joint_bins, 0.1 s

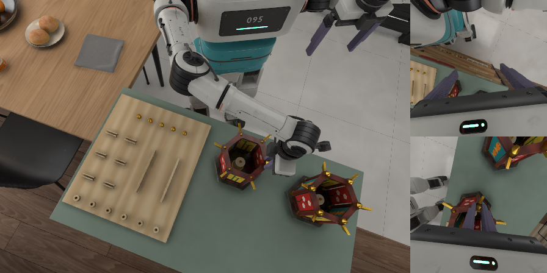R joints 105 0 -106 57 -68 86 -18, 538 12 1016, 0 0 -100, 95 -30 0, 17. L joints 125 61 -73 129 136 -112 81, 242 236 1183, 0 0 -100, 0 100 0, 128. Torso joints 390. Base. Camera 674 -260 1772, -32 10 -94, 16 99 5

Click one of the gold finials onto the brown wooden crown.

128 128 128 128 128 128 128 67 128 128 128 128 128 128 128 255 128 128 128 128
